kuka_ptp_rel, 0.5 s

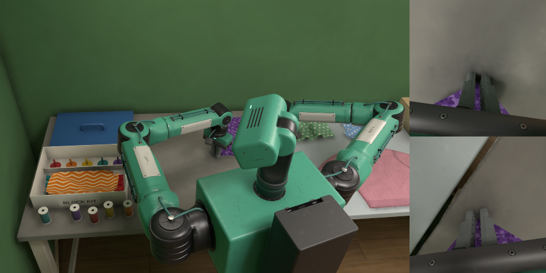R joints 97 65 -110 114 87 -76 18, 510 -348 12, 0 0 -100, -51 86 0, 9. L joints 88 2 -98 80 89 -82 19, 569 -112 12, 1 1 -100, 86 52 1, 8. Torso joints 535. Base. Camera -485 436 1136, 68 -32 -66, -38 -92 5

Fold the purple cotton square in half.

R: PTP_REL {A1 0.91, A2 -0.34, A3 -1.06, A4 0.04, A5 0.39, A6 0.60, A7 0.33}
R: GRIP(4.3)
L: PTP_REL {A1 -0.13, A2 -0.35, A3 0.09, A4 -0.47, A5 0.31, A6 -0.15, A7 -0.19}
L: GRIP(3.7)
